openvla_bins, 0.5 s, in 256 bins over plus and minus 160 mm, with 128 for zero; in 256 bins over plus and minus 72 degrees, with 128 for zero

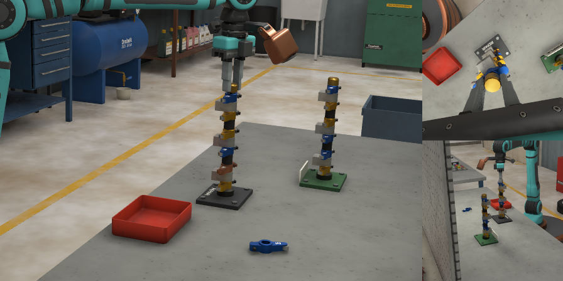R 50 -134 1714, -5 96 26, 65 -17 74, 28. Camera 615, 5 -96 -26

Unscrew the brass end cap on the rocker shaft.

128 128 128 133 29 101 3
